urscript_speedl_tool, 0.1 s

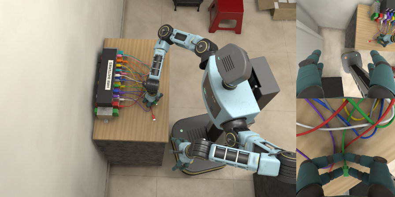R 9 1623 688, 0 100 0, 75 0 66, 0, tips 19 -11 108, 19 5 108, -19 12 107, -19 -12 107. L 118 1281 283, -33 93 14, -1 -15 99, 112, tips 19 66 131, 19 -66 131, -19 -66 131, -19 66 131. Base. Camera 2435, -1 92 40, 100 1 0

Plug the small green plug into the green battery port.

speedl(in_tool([0.000, 0.000, 0.000, 0.00, 0.00, 0.00]), a=5) # right
rq_move(255) # right
set_thumb([0.000, 0.000, 0.000]) # right
set_index([0.000, 0.000, 0.000]) # right
set_middle([0.000, 0.000, 0.000]) # right
set_ring([0.000, 0.000, 0.000]) # right
speedl(in_tool([0.000, 0.000, 0.000, 0.00, 0.00, 0.00]), a=5) # left
rq_move(0) # left
set_thumb([0.000, 0.000, 0.000]) # left
set_index([0.000, 0.000, 0.000]) # left
set_middle([0.000, 0.000, 0.000]) # left
set_ring([0.000, 0.000, 0.000]) # left
set_base([0.000, 0.000, 0.00])
